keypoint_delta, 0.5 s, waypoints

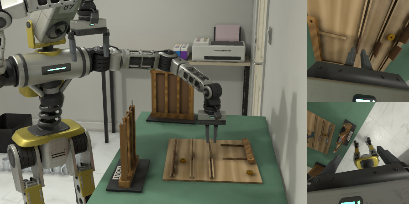R -216 273 1400, 0 100 0, -81 0 -58, 110. L 230 672 1606, 0 100 -1, -100 0 10, 18. Base. Camera 762, 0 30 95, 100 1 0

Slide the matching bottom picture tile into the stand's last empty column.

R500500500 L499551497499500502499501502 B500500500
